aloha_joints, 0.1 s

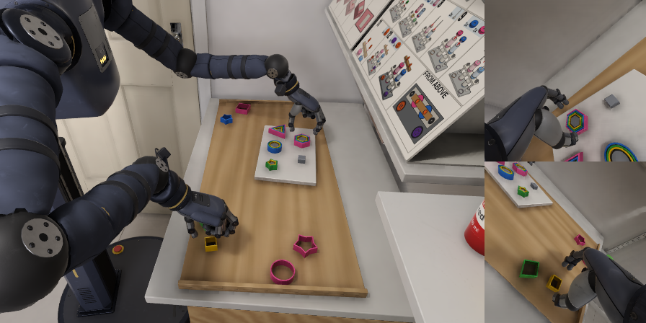R joints 40 74 -96 138 -3 -63 92, 327 -249 64, 0 0 -100, 100 2 0, 57, tips 15 11 124, 23 83 125, 6 83 126, -9 40 66, -21 39 60. L joints 40 18 -39 76 27 -64 18, 650 121 81, -1 -1 -100, -97 26 0, 59, tips 15 -10 124, 24 -83 125, 6 -83 126, -10 -40 66, -21 -39 60. Torso joints 757. Base. Camera 336 -756 660, 10 78 -62, 99 -13 0
[0.691, 0.314, -0.682, 1.333, 0.464, -1.114, 0.312, 0.61, 0.015, -0.010, 0.124, 0.024, -0.083, 0.125, 0.006, -0.083, 0.126, -0.010, -0.040, 0.066, -0.021, -0.039, 0.060, 0.706, 1.284, -1.675, 2.400, -0.047, -1.102, 1.603, 0.59, 0.015, 0.011, 0.124, 0.023, 0.083, 0.125, 0.006, 0.083, 0.126, -0.009, 0.040, 0.066, -0.021, 0.039, 0.060, 0.757, 0.000, 0.000, 0.000]

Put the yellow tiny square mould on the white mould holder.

[0.665, 0.336, -0.675, 1.381, 0.452, -1.131, 0.339, 0.61, 0.015, -0.010, 0.125, 0.024, -0.083, 0.125, 0.006, -0.084, 0.126, -0.010, -0.040, 0.066, -0.021, -0.039, 0.060, 0.689, 1.268, -1.678, 2.376, -0.069, -1.095, 1.616, 0.52, 0.015, 0.016, 0.125, 0.023, 0.078, 0.125, 0.006, 0.078, 0.126, -0.010, 0.041, 0.065, -0.021, 0.039, 0.060, 0.757, 0.000, 0.000, 0.001]
